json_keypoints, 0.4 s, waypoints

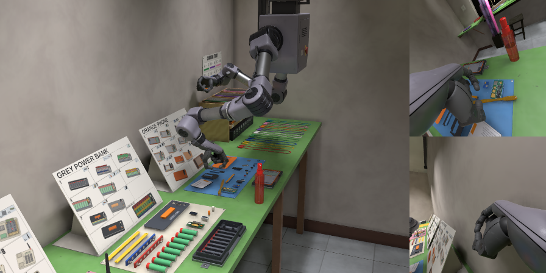R 459 -84 313, -13 85 -51, 77 41 50, 0, tips 15 39 108, 21 50 109, 5 44 68, -12 41 61, -27 39 55. L 175 448 93, -6 -1 -100, 77 64 -5, 11, tips 15 -28 108, 22 -65 110, 5 -43 74, -11 -40 66, -27 -38 59. Base. Camera -449 2004 758, 38 -88 -30, -92 -39 -2
{"right": {"points": [473.8, -185.7, 374.2, 450.9, -87.6, 308.3, 466.2, -79.4, 318.2], "thumb": [14.9, 39.5, 108.3], "index": [21.1, 49.7, 109.1], "middle": [5.0, 43.7, 68.3], "ring": [-11.5, 41.2, 60.9], "little": [-27.3, 38.6, 55.3]}, "left": {"points": [182.2, 449.2, 213.1, 186.7, 458.2, 92.6, 163.2, 438.6, 94.1], "thumb": [15.2, -28.4, 107.9], "index": [22.5, -64.7, 109.8], "middle": [5.0, -43.2, 74.2], "ring": [-11.3, -40.4, 65.8], "little": [-27.1, -37.9, 59.1]}, "base": [0.0, 0.0, 0.000]}

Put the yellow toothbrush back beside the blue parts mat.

{"right": {"points": [473.8, -185.9, 374.2, 450.9, -87.8, 308.3, 466.2, -79.6, 318.2], "thumb": [16.2, 41.7, 107.1], "index": [21.1, 48.5, 108.4], "middle": [5.0, 43.7, 68.9], "ring": [-11.4, 41.2, 60.8], "little": [-27.1, 38.7, 55.3]}, "left": {"points": [146.2, 479.7, 161.3, 157.9, 495.2, 41.9, 129.8, 482.1, 41.4], "thumb": [15.8, -29.2, 108.3], "index": [22.5, -65.0, 109.1], "middle": [5.0, -43.2, 74.3], "ring": [-11.5, -40.4, 65.9], "little": [-27.5, -38.3, 59.0]}, "base": [0.1, -0.1, 0.000]}
